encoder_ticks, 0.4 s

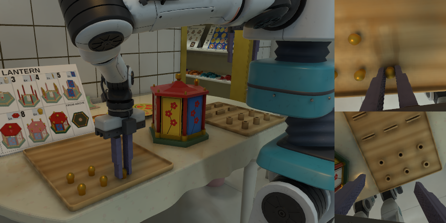R joints 117 67 -103 121 -75 95 -92, 368 -289 289, 0 0 -100, -56 -83 0, 100. L joints 66 76 -98 116 70 -65 45, 340 360 26, 0 0 -100, 0 -100 0, 20. Torso joints 393. Base. Camera -203 745 391, 67 -69 -28, -71 -70 1
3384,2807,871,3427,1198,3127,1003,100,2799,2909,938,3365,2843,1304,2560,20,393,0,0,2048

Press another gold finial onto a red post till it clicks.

3384,2808,871,3427,1198,3127,1003,100,2819,2927,956,3390,2864,1271,2556,0,393,0,0,2048
